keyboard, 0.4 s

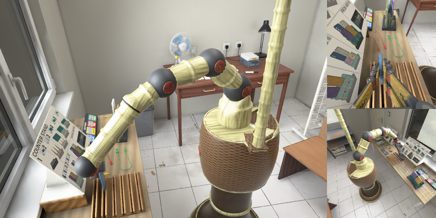R -352 800 832, -12 71 69, 98 -2 19, 7. Base. Camera 871, -3 51 86, 100 6 0

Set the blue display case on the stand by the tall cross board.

> a1 r59 w8 x1
